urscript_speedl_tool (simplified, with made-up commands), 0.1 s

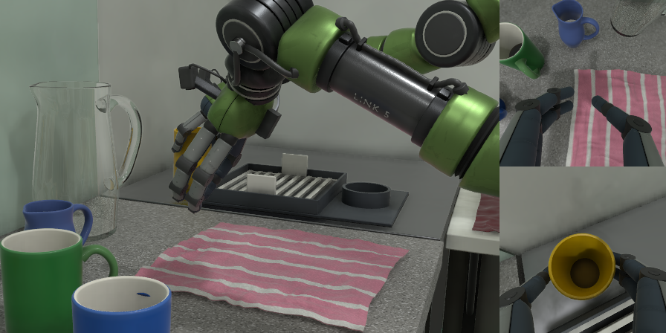R -102 235 1323, -50 77 41, 64 0 77, 70, tips 0 -45 145, 12 43 147, -12 43 147. L -56 196 779, -44 88 16, 38 2 93, 26, tips 0 22 146, 12 -21 146, -12 -21 146. Base. Camera 323, 1 21 98, 100 -3 0

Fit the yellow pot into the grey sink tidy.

right: speedl(in_tool([0.000, 0.000, 0.000, 0.00, 0.00, 0.00]), a=5)
right: rq_move(148)
right: set_thumb([0.000, 0.009, 0.000])
right: set_index([0.000, -0.021, -0.001])
right: set_middle([0.000, -0.011, -0.001])
left: speedl(in_tool([0.000, 0.000, 0.000, 0.00, 0.00, 0.00]), a=5)
left: rq_move(202)
left: set_thumb([0.000, 0.000, 0.000])
left: set_index([0.000, 0.000, 0.000])
left: set_middle([0.000, 0.000, 0.000])
set_base([0.000, 0.000, 0.00])
